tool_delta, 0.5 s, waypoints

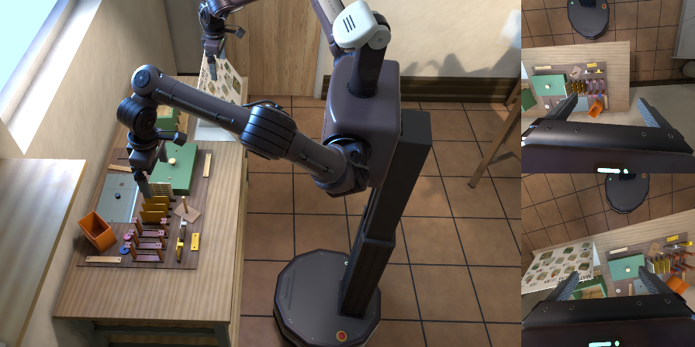R -150 927 1237, 0 100 0, -18 0 -98, 110. L -271 861 698, 0 100 0, -18 0 -98, 110. Base. Camera 2266, 0 77 63, 100 1 0

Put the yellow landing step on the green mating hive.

R500499500500500500500 L500500500500500500500 B488430681
